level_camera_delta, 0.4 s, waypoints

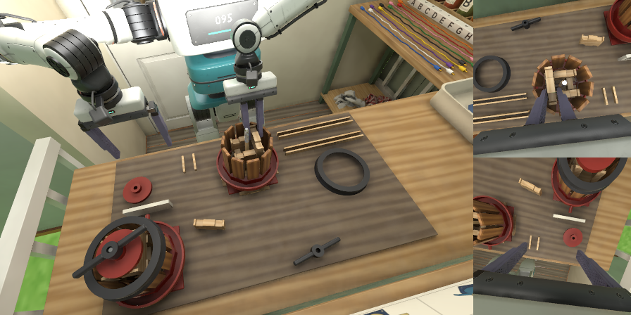R -276 445 328, 0 100 0, -97 0 -25, 128. L 26 495 400, 8 95 -29, -97 1 -23, 25. Base. Camera 664, -4 84 54, 100 5 0

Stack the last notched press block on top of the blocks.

R534518470500540500494 L508452502501508501500 B500500500
